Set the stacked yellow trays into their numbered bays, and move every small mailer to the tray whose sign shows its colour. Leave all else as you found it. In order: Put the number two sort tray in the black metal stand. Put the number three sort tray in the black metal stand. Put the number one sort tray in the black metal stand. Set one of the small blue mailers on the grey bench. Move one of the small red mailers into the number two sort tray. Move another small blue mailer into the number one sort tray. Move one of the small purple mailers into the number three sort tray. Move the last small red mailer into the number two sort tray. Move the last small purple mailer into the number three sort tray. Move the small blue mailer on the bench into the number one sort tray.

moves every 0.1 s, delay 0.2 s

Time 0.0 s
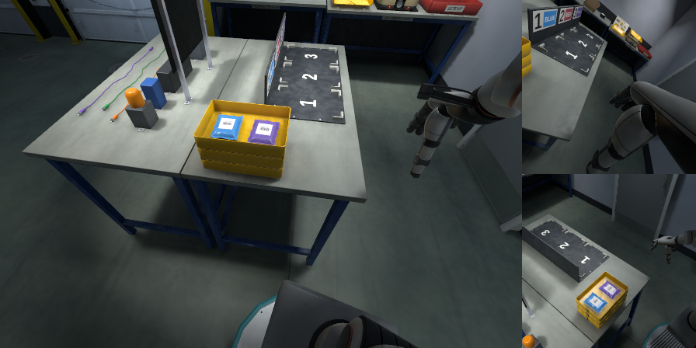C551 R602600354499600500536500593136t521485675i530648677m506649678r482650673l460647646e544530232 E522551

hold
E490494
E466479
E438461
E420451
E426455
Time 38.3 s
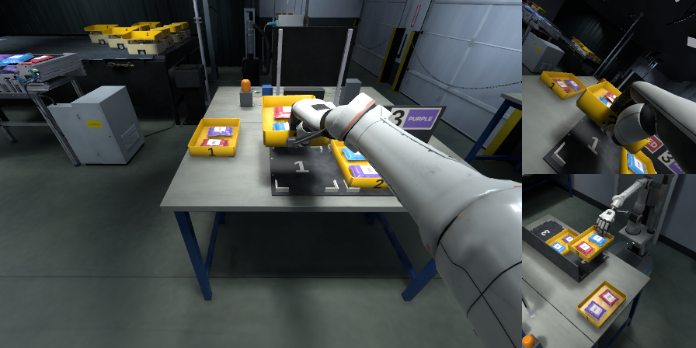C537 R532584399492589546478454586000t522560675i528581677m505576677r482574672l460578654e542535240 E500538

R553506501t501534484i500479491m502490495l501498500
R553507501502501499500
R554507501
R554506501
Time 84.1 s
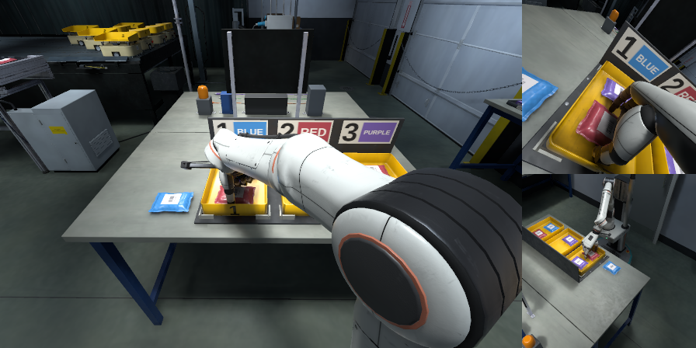C537 R479632392500600500503500600055t521513676i521618678m509561606r486557594l470555585e534535275 E500538

Rt500511500i500488500
Rt500510500i501488500
Rt500510500i501488500
Rt500511500i501488500
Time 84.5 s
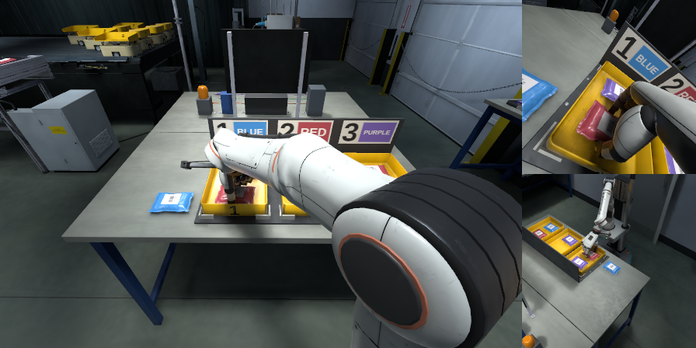C537 R479631392500600500503500600044t521520677i520610678m509561606r486557594l470555585e534535275 E500538

Rt501511500i501487500
Rt501511498i502488498m500500499r500500499l500500499
Rt503528494i504471493m500500496r499500496l501501497
Rt504543488i507457486m500499495l501501496
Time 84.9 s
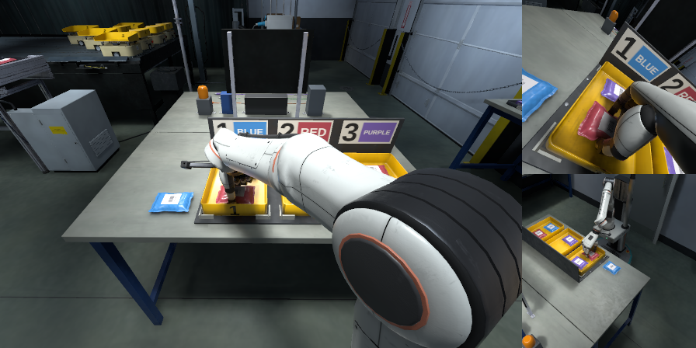C537 R479631392500600500503500600036t521526677i521604679m509561606r486557594l470555585e534535275 E500538

Rt504541488i506460486m500500495r500500496l501501496
R501498500t502530490i503475490m500500495r500500496l501501496
R501488499t502523492i501483494m500500496r500500496
R501477499t501521492i501485494m500500496r500501496l500501497
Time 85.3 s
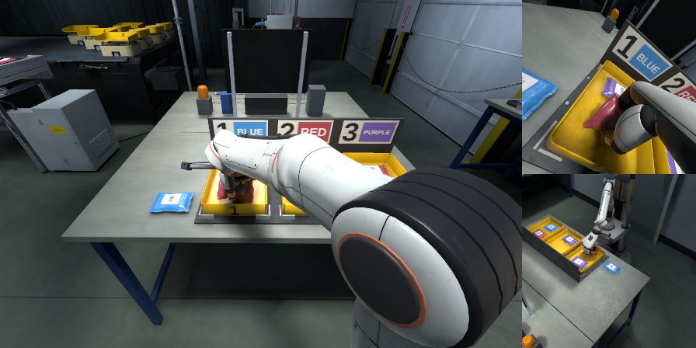C537 R479632392500600499503501600000t524553671i527572670m509561599r486557589l470556581e534535275 E500538

R501468499t502523491i502482493m500500496r500501496l500501497
R501464500t502526489i503480491m500500496r500501496l500501497
R501467500t503527489i503478490m500501496r500501496l500501497
R501475499t502529488i499478489r500501496l500501497
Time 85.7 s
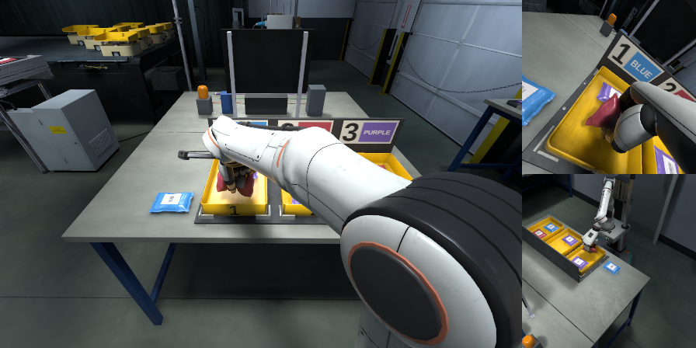C537 R479620392500600500503500600000t523555672i530569672m509562593r486558584l470558576e536534272 E500538

R501486499t503530488i502476489m500502498
Ri504476488r499502498l500501498
Rt504532487i504474487
Rr499502499
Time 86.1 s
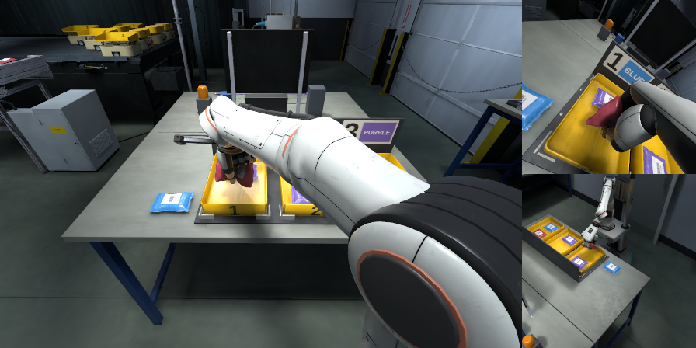C537 R479614392500600499503501600000t521555674i525569673m509564589r486559580l469559573e536534271 E500538

Rt505531487i505476488
Rt504530488i504477489
Rt504528489i504478490
R509494503t504526490i504480491
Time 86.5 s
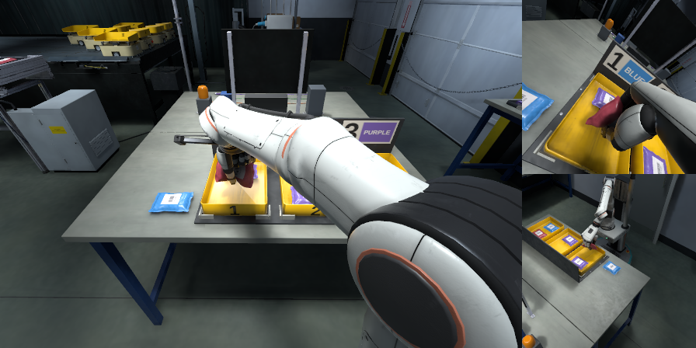C537 R479614392500600499503501600000t521555674i525570674m509564589r486561579l469560572e536534271 E500538

R521487508t503524491i503481492
R537482515t503522493i503484494
R549483521t503519494i503487495
R558488525t502517495i502489496
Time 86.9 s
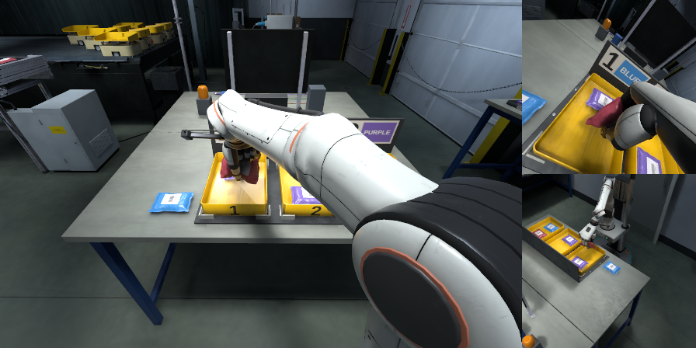C537 R485610395500600499503501600000t521554675i524569675m510564589r486561579l469560572e537534271 E500538

R562494526501499499500t502512496i500493497
R563498526t501508498i499497499
R563499526501499500500t501506499i500499500
R561499526501499500500t500504499i499500500
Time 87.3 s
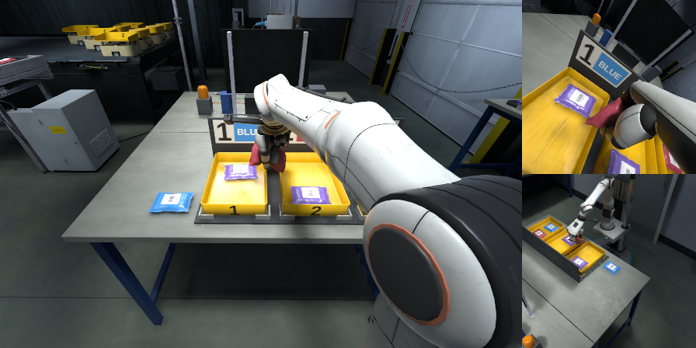C537 R510606406500600499501501600000t521554675i525570676m509564589r486561579l469560572e540534273 E500538

R562499526501499499500t500504499i499500500m500499502r500500501l501499501
R554511522t500504499i499500500m500499504r500499503l501499503
R541530517t500504499m500499505r500499505l501498504
R525542510501500499500t500504499i500499500m499499506r500498505l501498505
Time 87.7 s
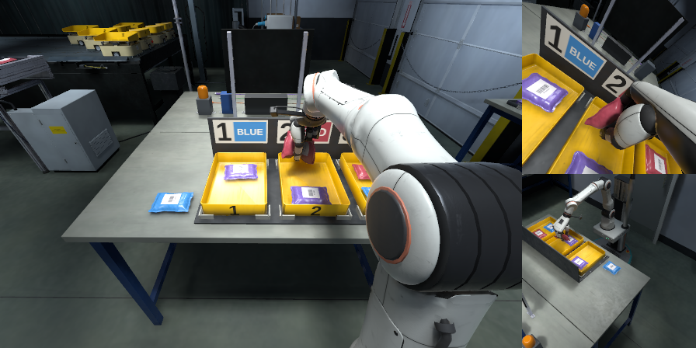C537 R536607419500600499499501600000t521550677i524574677m510564590r486561580l469559573e543536281 E500538

R511543504t500504499i500499500m499499506r500499505l501498504
R501535499m500499506r500499504l501499504
R498527498m500500505r500499503
R498517498m500500505r500499503l501500502
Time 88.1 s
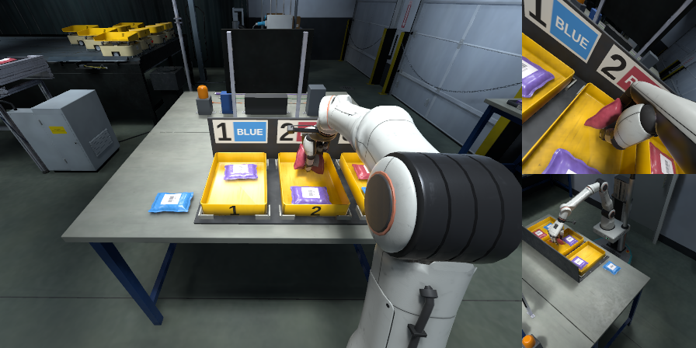C537 R546623423500600499499501600000t522548677i523578679m509562596r486559586l470557578e546538288 E500538

Rt500505499l500500502
Rm500500504r500500502
hold
Rr500500501l501500501
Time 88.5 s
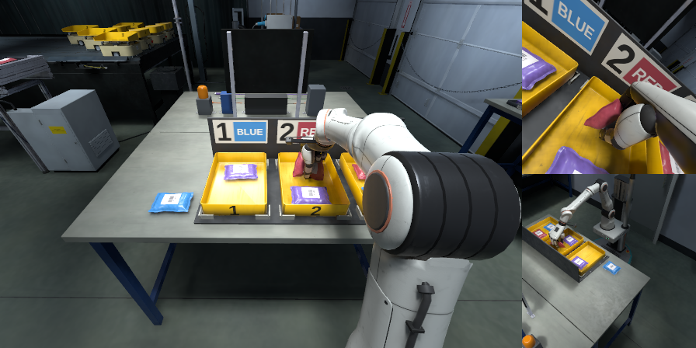C537 R545630423500600500499500600001t522548678i523578679m509562600r486558590l470556581e546539290 E500538

hold
Rm500500502r500500501
R499499499
hold
hold
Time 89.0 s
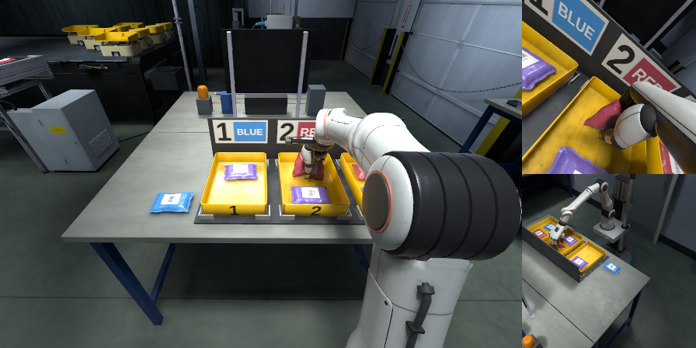C537 R545630423501600500499500600002t522547678i523578679m509562601r486558591l470556582e545538289 E500538

R500499499
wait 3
Rm500500502
hold
Rt500504499i500499500l500500501
Rt499493500i499512501m500500503r500500501
Rt499476500i498530501r500499502l500499502
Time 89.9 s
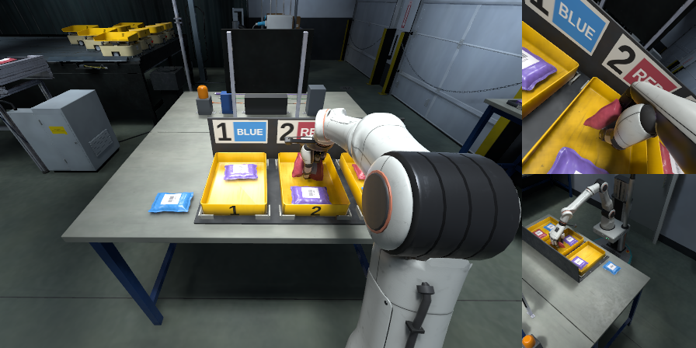C537 R545630423501600500499500600002t522547678i523578679m509561601r486558591l470556582e545539290 E500538

Rt500468499i499532499m499500503
Rt501472498i500532497m499500502
Rt501485498i500518497
Rt500496499i500507499
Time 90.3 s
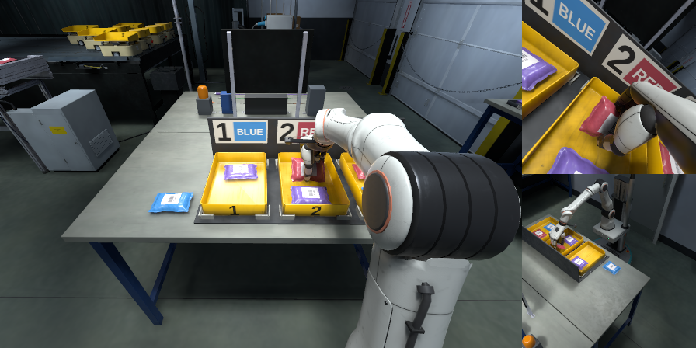C537 R545630423501600500499500600036t521526678i521605680m509561604r486557593l470555584e545539290 E500538

hold
hold
hold
hold
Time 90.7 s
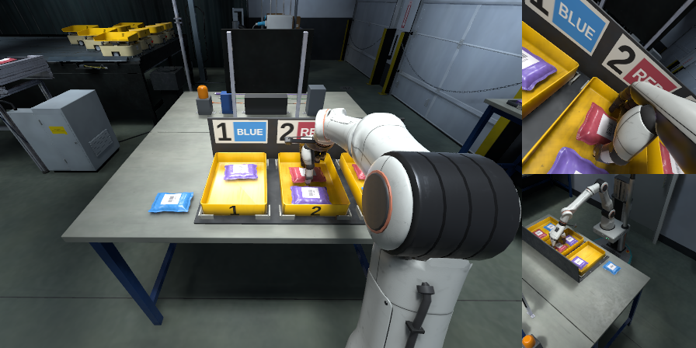C537 R545630423501600500499500600058t521512676i522621678m508561606r486557593l470555585e545539290 E500538

hold
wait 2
R500494499
R501481499
R505468496
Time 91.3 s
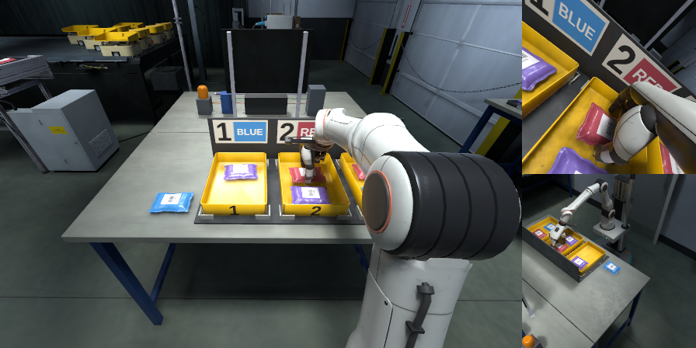C537 R545630423500600500499500600057t521512676i522621678m508561606r486557593l470555585e545539290 E500538

R519461490
R534464483500499500500
R548479477
R556494473499499501500
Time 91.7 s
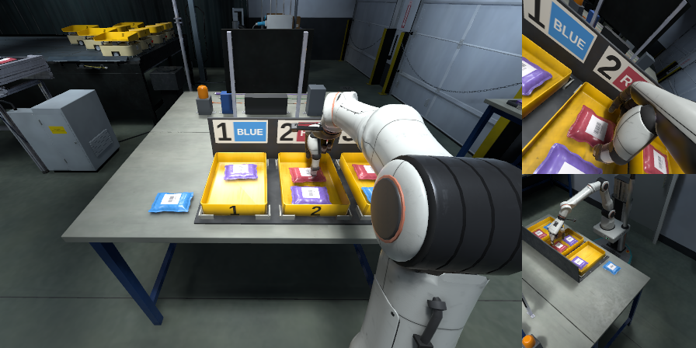C537 R550616420501600501499499600057t521513676i522621678m508561606r486557593l470555585e546537285 E500538

R559500471499499501500
R559500471499498500500
R558501471
R557503472499499500500
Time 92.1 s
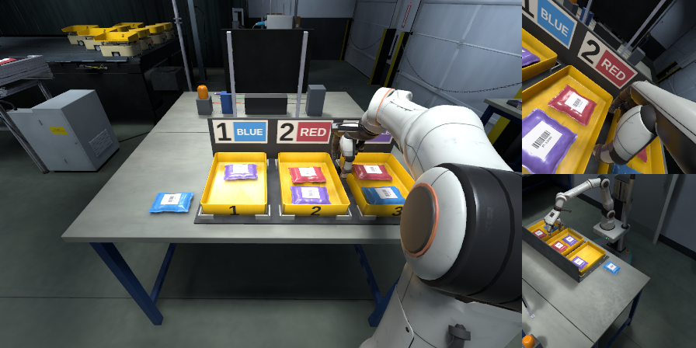C537 R577613408500600501496499600057t521513676i522621678m508561606r486557593l470555585e550535277 E500538

R557507472
R551512475
R540513480
R527511487499500499500
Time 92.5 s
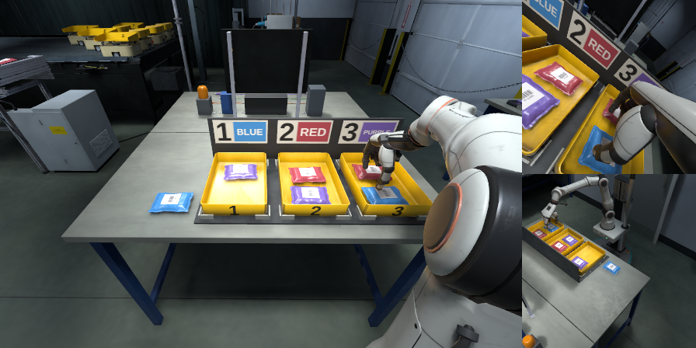C537 R601616397499600501495499600057t521513676i522621678m508561606r486557593l470555585e555535277 E500538

R512506493
hold
hold
hold
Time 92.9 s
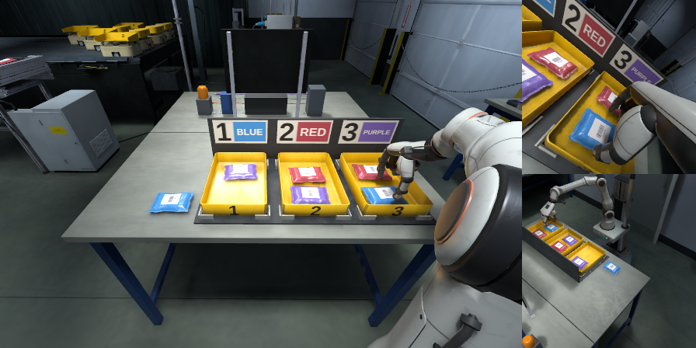C537 R608619393499600500495499600057t521513676i522621678m508561606r486557593l470555585e557536277 E500538

R500507501500497499500t500497500i500502500
R500515501500495499500t500494500i500506500
R500522501500496500500
R500523500500498500500
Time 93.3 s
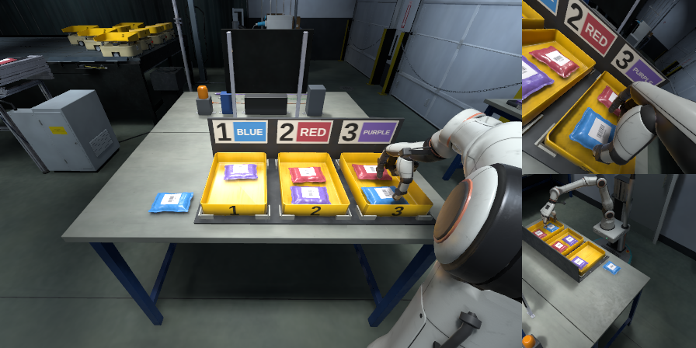C537 R608621394500600500492500600059t521511676i522621678m508561606r486557593l470555585e557536278 E500538

R500523499500499500500
R499517499
R499509499
R500503499
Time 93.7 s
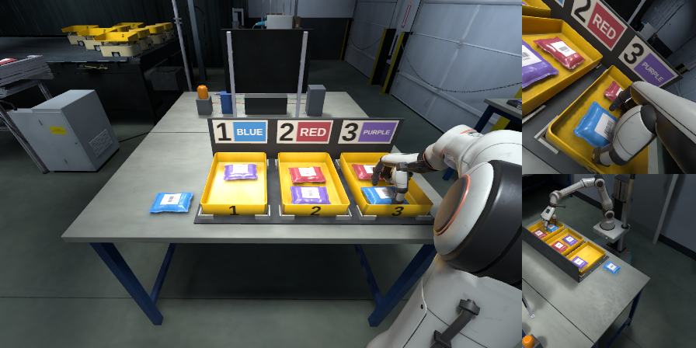C537 R608631394500600500489500599066t521507676i521626678m508561606r486557593l470555585e559537281 E500538

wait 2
Rt500507500i500493500
Rt500513500i500487500
Rt500514500i500486500
Rt500513500i500487500
Rt500512500i500487500
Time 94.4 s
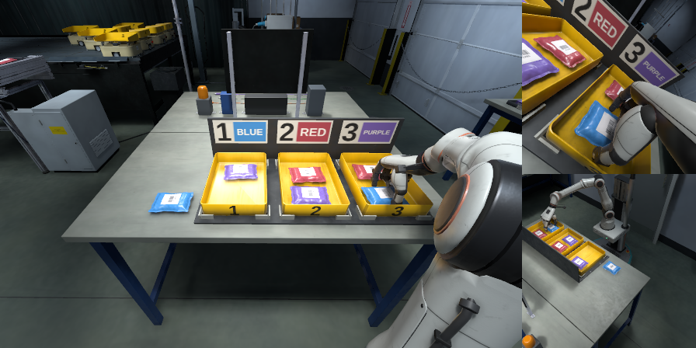C537 R608631394500600500489500599061t521510676i521622678m508561606r486557593l470555585e560537281 E500538

Rt500511500i500488500
Rt500510500i500488500
Rt500511500i500488500
Rt501511500i501488500
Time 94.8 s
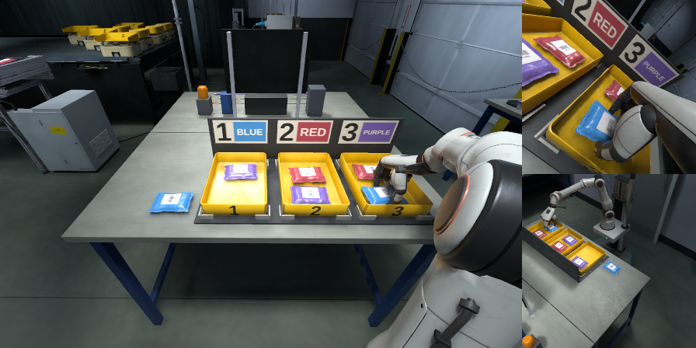C537 R608631394500600500489500599046t521519677i521611678m508561606r486557593l470555585e560537281 E500538

Rt501512500i501487500
Rt501501499i501497499
Rt501518497i502481496m500501498r500501498l500501498
Rt503534492i505465491m501500495r500500496l501501496
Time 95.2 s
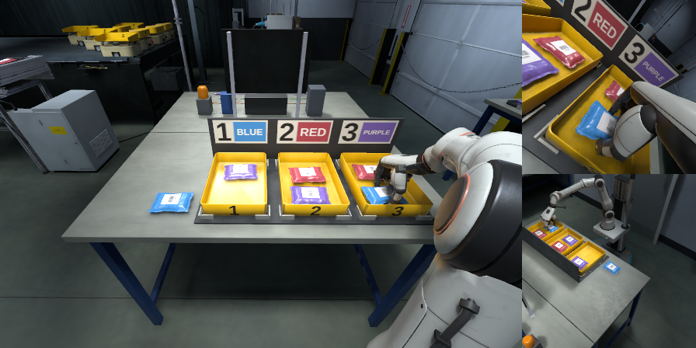C537 R608631394500600501489499599038t521524677i521606679m508561605r486557593l470555585e560537281 E500538

R499504499t504546488i506455486r500500496
R499498500t504540488m500500495r500500496l501501496
R499487500t502527491i503479492m500500496r500500496l501501496
R500474500t502524491i503482493m500500496r500501496
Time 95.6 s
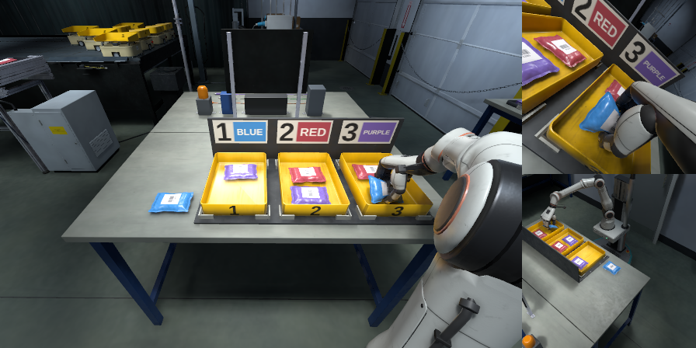C537 R608632394500600500489500599001t523548673i524578672m509561601r486557590l470556581e560537281 E500538

R500466499t502525491i503481493m500500496r500501496l500501497
R500464499t503527489i504478491m500500496r500501496l500501497
R499468499t503529489i505476490m500500496r499501496l500501497
R499479499t503530488i505475489m500501496r499501496l500501497
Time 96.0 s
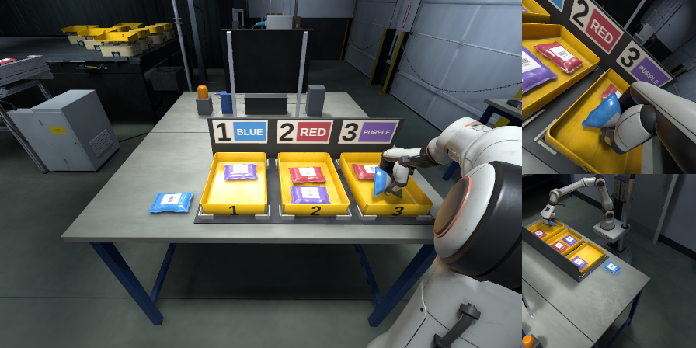C537 R608623394500600500489500599000t523552673i524574672m509562595r486558585l470557577e558537279 E500538

R500490500t503531488i505473488
R500497500t503533487i506472487m500502498r500502498l500501498
Rt502534486
Rt502536485i506472486r500502499
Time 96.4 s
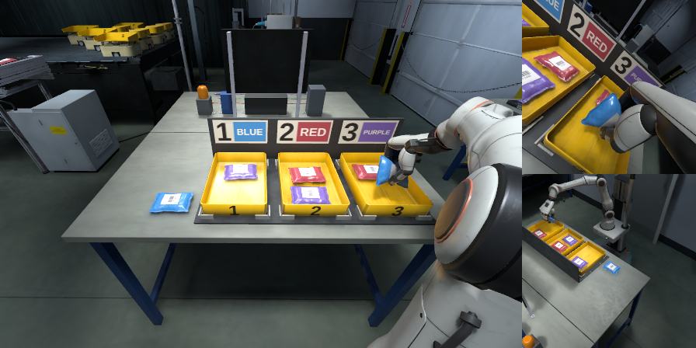C537 R608614394500600500489500599000t524552674i524573674m510563590r486558581l469559573e557536278 E500538

Rt503538484i505472486
Rr499501499
Rt505538485i505473487
Rt505535486i504474487
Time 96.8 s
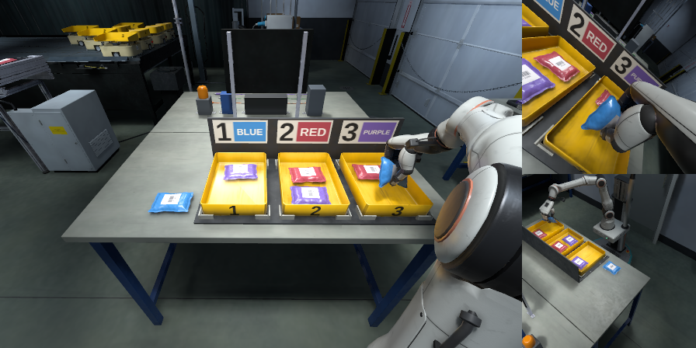C537 R608614394500600500489500599000t520550675i524571674m510565589r486560580l469559572e558536278 E500538

Rt507533487i504475488
R498498499t507529490i503479491
R487493499t506526491i503482492
R473486499t506524493i503484494
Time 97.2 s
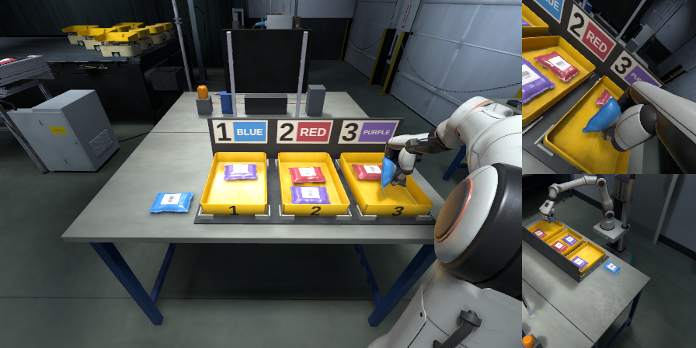C537 R608614394500600500489500599000t518551675i525571675m510565589r485561579l469560572e558536278 E500538

R456483499t505520494i502487495
R445484499t503517495i499490496
R437489499500501500500t503514496i500492497
R435495499t502511497i500495498
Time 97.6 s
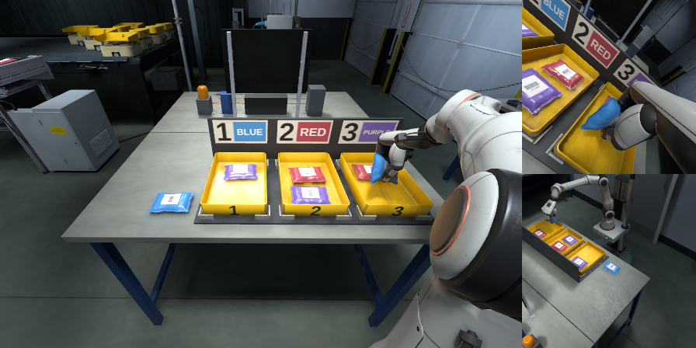C537 R594609394500600500489500599000t520551676i526572676m510565589r485561579l469560572e550534271 E500538

R435499499500501500500t502510498i501496499
R435499500500502501500t501509498i500497499
R434499500t501509498i500497499
R435499499500501501500t501507498i500498499m500499500r500501500
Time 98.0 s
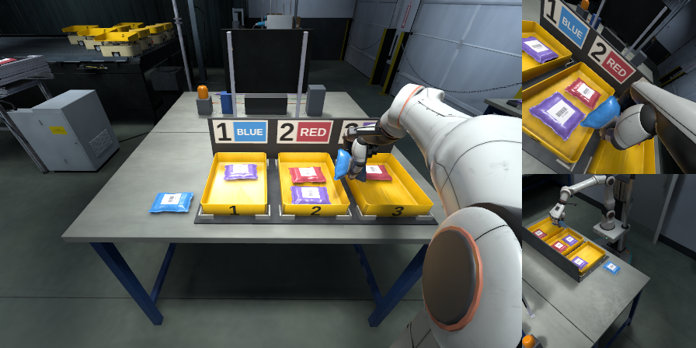C537 R570607393501600500491500600000t521550677i524573677m510565589r485561579l469560572e545533263 E500538

R435499499500501501500t501506498i500499500m500499502r500500502l501499502
R435499499500501501500t500505498i500499500m500498504r500499504l501499503
R435499500501501501500t500505499i500499500m500498505r500498505l501498504
R436499500501502502500m499499505r500499504l501498504
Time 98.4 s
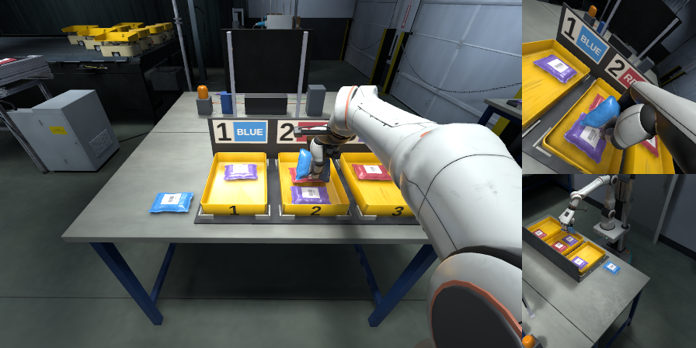C537 R541607393501600499493501600000t522549677i524575677m510564590r486561580l469559572e544533257 E500538

R435499499m499499504r500499503
R435499499500501501500m500500503
R434500499500501501500i500498499m500500503r500499502l501500502
R437502500500501502500t500506499m500500504r500500502
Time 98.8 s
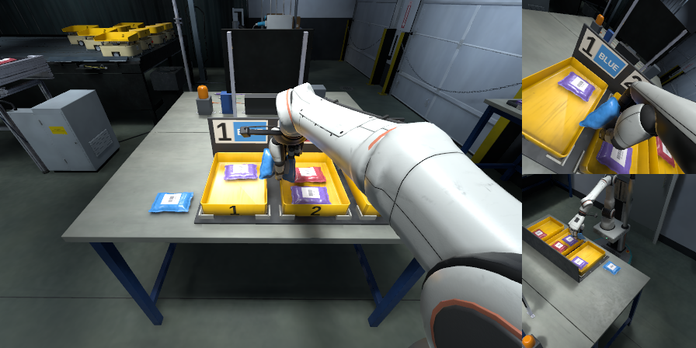C537 R512607392501600500496500600001t522548678i523577678m509562595r486559585l469557577e544533259 E500538

R447517500500501502500i500498500r500500503l501500502
R462535499t500505499m500500504l500500502
R480544499r500499502
R495540499i501495499m500500503r500499502l500499502
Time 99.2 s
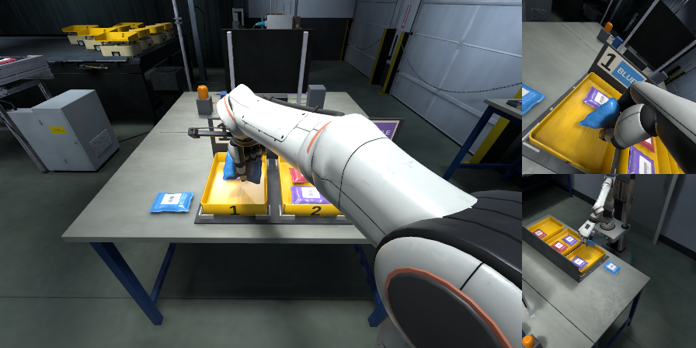C537 R484612392501600500498500600002t522548678i523580679m509562598r486558588l470557580e538534270 E500538

R502531499m500500503
R503523499t500506499
R503512500r500500501
R502503500t500506498l501500501
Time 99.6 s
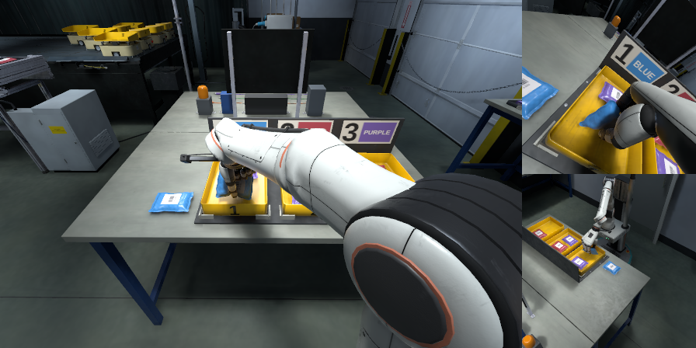C537 R480627391501600500498500600002t521548678i523580679m509562600r486557590l469556582e536534272 E500538

R502500499m500500502
Rt500506498
Ri500494499
hold
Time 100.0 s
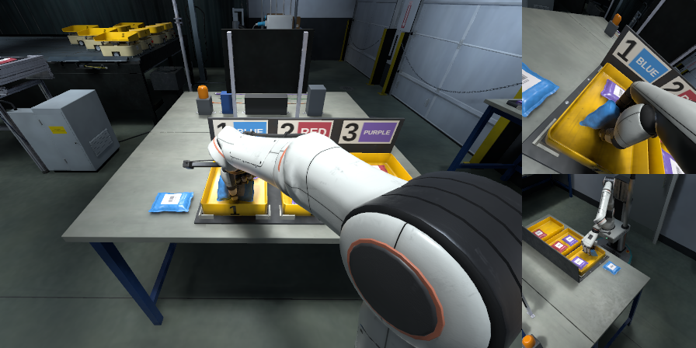C537 R480630392500600500498500600002t521548678i523580680m509562601r486557591l470555583e536534273 E500538

hold
R502499499i501494498
hold
hold
